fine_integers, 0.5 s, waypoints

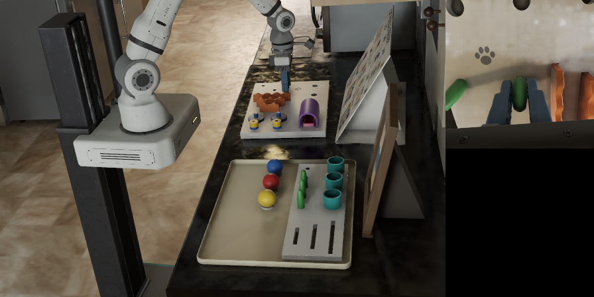R 432 288 52, 0 -1 -100, 11 -99 1, 16. Base. Camera 871 -1664 939, -29 83 -48, 96 27 -11
43182,28793,5208,31285,1701,-54,1644,0,0,0

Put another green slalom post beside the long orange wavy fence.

43148,28760,4049,31280,1705,-69,45,0,2,0
